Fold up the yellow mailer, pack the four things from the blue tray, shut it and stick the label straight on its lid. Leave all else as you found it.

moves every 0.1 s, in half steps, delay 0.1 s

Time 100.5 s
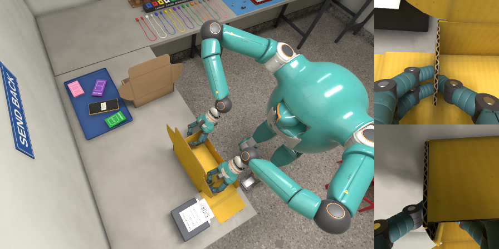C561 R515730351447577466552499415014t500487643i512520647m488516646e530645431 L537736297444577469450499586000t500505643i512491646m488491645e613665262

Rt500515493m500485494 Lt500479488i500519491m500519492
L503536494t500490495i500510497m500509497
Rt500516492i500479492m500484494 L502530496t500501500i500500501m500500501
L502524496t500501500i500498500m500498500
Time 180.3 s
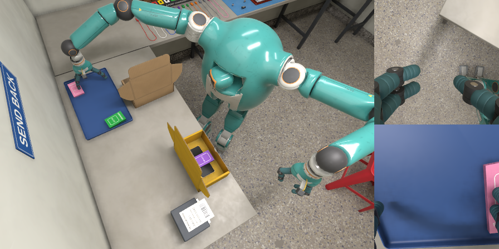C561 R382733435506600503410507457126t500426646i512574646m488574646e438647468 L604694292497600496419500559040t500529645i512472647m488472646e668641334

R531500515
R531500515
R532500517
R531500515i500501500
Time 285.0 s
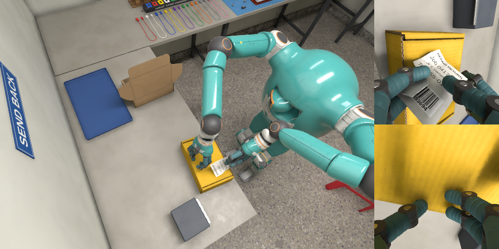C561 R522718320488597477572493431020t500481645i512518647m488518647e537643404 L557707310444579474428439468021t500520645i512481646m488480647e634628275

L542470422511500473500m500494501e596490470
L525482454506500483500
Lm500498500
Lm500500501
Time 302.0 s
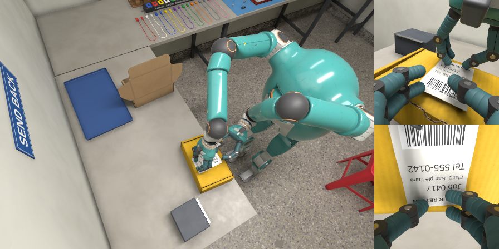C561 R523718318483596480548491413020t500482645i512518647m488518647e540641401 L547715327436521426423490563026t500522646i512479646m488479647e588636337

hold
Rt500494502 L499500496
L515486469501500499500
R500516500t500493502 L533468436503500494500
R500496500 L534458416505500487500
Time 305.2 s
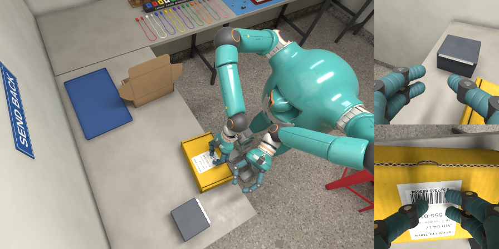C561 R541719325480596479548491413020t500481645i512518647m488518647e541633404 L560697290448549430422505563026t500522646i512479646m488479647e624617289

hold
L499500499
Rt500497502
hold
R500510500
R500498500500500500500
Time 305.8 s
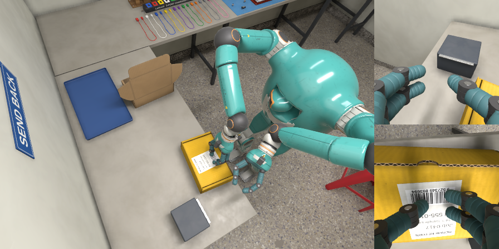C561 R541718325480596480548491413019t500482646i512518647m488518647e541632404 L560697290448549430422505563026t500522646i512479646m488479647e625617288

R500480500
R500458500t500497501e505476511
R499448517t500501499e505466528
R498450551e494462558
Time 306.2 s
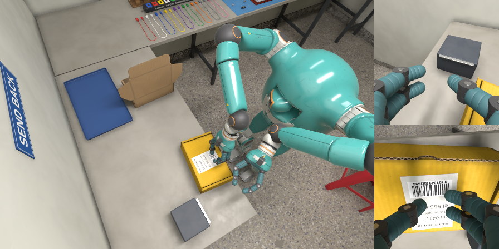C561 R541711326480596479548491413022t500479647i512518647m488518647e542628407 L560697289447549430422505563026t500522646i512479646m488479647e625616289

R496456578e491460578
R496452586
R497452588
R497456588
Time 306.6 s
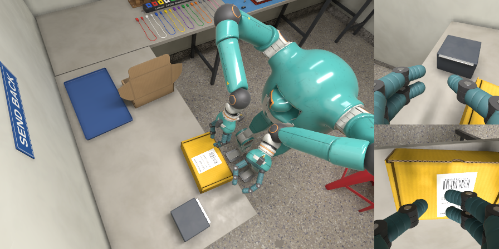C561 R540701344480596479548491413020t500480646i512518647m488518647e540620426 L560697289447549431422505563026t500522646i512479646m488479647e625617288

R498464568
R499482534
hold
hold
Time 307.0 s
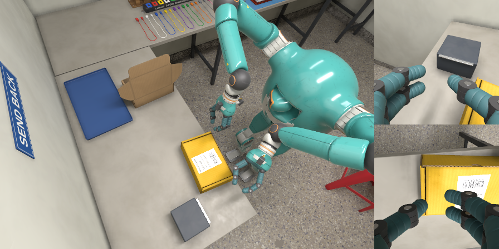C561 R540696354480596479548491413020t500480646i512518647m488518647e540618436 L560697289447549431422505563026t500522646i512479646m488479647e625617288

hold
hold
hold
R500502500
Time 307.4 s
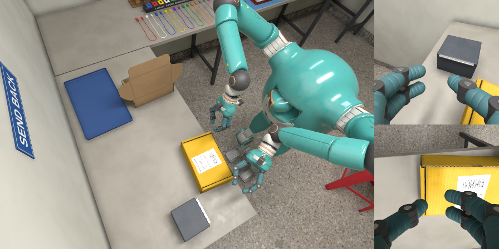C561 R540696353480596479548491413020t500480646i512518647m488518647e540618436 L560697289448549430422505563026t500522646i512479646m488479647e625617288

hold
hold
hold
hold
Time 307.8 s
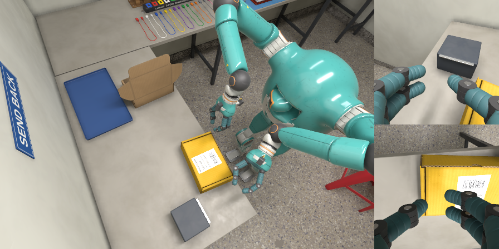C561 R540696353480596479548491413020t500480646i512518647m488518647e540618436 L560697289448549430422505563026t500522646i512479646m488479647e625617288

hold
hold
hold
hold
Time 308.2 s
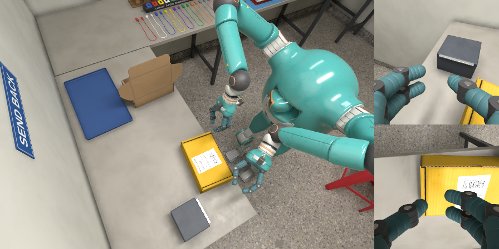C561 R540696353480596479548491413020t500480646i512518647m488518647e540618436 L560697289448549431422505563026t500522646i512479646m488479647e625617288

done
